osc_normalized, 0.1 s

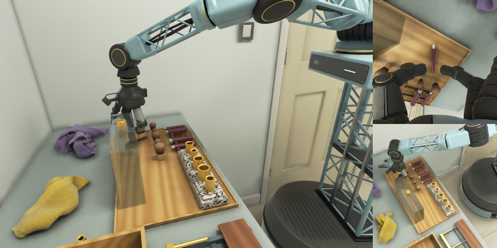R 920 103 67, 6 -6 -100, 63 -77 9, 27, tips 0 -29 158, 30 125 157, 0 21 160, -30 125 157. Base. Camera 697 876 417, 2 -92 -40, -100 -1 -4

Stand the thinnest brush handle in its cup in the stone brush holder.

[0.003, -0.002, -0.038, -0.010, 0.014, 0.002, 0.71, 0.000, 0.000, 0.000, 0.000, 0.000, 0.000, 0.000, 0.000, 0.000, 0.000, 0.000, 0.000, 0.000, 0.000, 0.000]
